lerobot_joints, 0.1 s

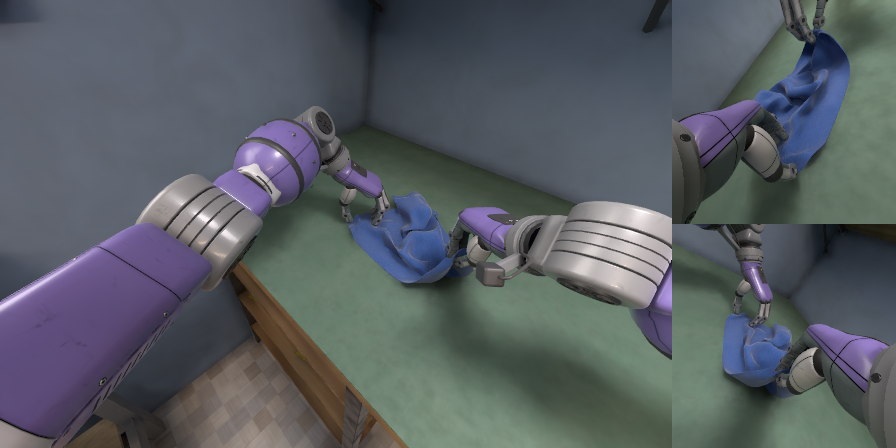R joints 87 62 -59 135 35 -75 61, 504 -168 74, 20 3 -98, 97 14 21, 0, tips 15 42 123, 21 55 125, 4 52 124, -12 49 122. L joints 106 -2 -36 25 69 -81 -73, 657 -11 15, 0 -1 -100, -4 100 -1, 40, tips 15 -20 124, 21 -76 125, 4 -75 125, -12 -73 122. Torso joints 323. Base. Head 5 42. Camera 197 7 410, 74 7 -67, 9 -100 0
{"right_j1.pos": 86.7, "right_j2.pos": 61.6, "right_j3.pos": -58.7, "right_j4.pos": 134.8, "right_j5.pos": 34.8, "right_j6.pos": -74.9, "right_j7.pos": 61.2, "right_grip.pos": 0, "right_thumb_x.pos": 15.3, "right_thumb_y.pos": 41.9, "right_thumb_z.pos": 123.0, "right_index_x.pos": 21.3, "right_index_y.pos": 54.6, "right_index_z.pos": 125.2, "right_middle_x.pos": 4.2, "right_middle_y.pos": 52.3, "right_middle_z.pos": 123.7, "right_ring_x.pos": -12.5, "right_ring_y.pos": 49.5, "right_ring_z.pos": 122.0, "left_j1.pos": 105.6, "left_j2.pos": -2.2, "left_j3.pos": -36.0, "left_j4.pos": 25.5, "left_j5.pos": 69.1, "left_j6.pos": -81.4, "left_j7.pos": -72.8, "left_grip.pos": 42, "left_thumb_x.pos": 15.0, "left_thumb_y.pos": -20.3, "left_thumb_z.pos": 124.0, "left_index_x.pos": 21.1, "left_index_y.pos": -75.5, "left_index_z.pos": 125.4, "left_middle_x.pos": 4.0, "left_middle_y.pos": -75.3, "left_middle_z.pos": 124.9, "left_ring_x.pos": -12.4, "left_ring_y.pos": -73.0, "left_ring_z.pos": 121.6, "t1.pos": 323.3, "forward.pos": 0.0, "left.pos": 0.0, "turn_left.pos": 0.0, "pan.pos": 5.0, "tilt.pos": 42.0}

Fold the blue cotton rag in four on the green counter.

{"right_j1.pos": 86.8, "right_j2.pos": 61.5, "right_j3.pos": -58.7, "right_j4.pos": 134.8, "right_j5.pos": 34.8, "right_j6.pos": -74.9, "right_j7.pos": 61.1, "right_grip.pos": 0, "right_thumb_x.pos": 16.4, "right_thumb_y.pos": 54.9, "right_thumb_z.pos": 117.7, "right_index_x.pos": 20.4, "right_index_y.pos": 45.9, "right_index_z.pos": 122.0, "right_middle_x.pos": 4.3, "right_middle_y.pos": 50.5, "right_middle_z.pos": 122.9, "right_ring_x.pos": -12.5, "right_ring_y.pos": 49.3, "right_ring_z.pos": 122.0, "left_j1.pos": 105.1, "left_j2.pos": -1.8, "left_j3.pos": -36.0, "left_j4.pos": 25.8, "left_j5.pos": 69.0, "left_j6.pos": -81.4, "left_j7.pos": -72.9, "left_grip.pos": 14, "left_thumb_x.pos": 16.6, "left_thumb_y.pos": -39.4, "left_thumb_z.pos": 119.9, "left_index_x.pos": 21.1, "left_index_y.pos": -63.0, "left_index_z.pos": 123.4, "left_middle_x.pos": 4.0, "left_middle_y.pos": -68.7, "left_middle_z.pos": 123.8, "left_ring_x.pos": -12.4, "left_ring_y.pos": -69.7, "left_ring_z.pos": 121.6, "t1.pos": 323.2, "forward.pos": 0.0, "left.pos": 0.0, "turn_left.pos": 0.0, "pan.pos": 5.0, "tilt.pos": 42.0}
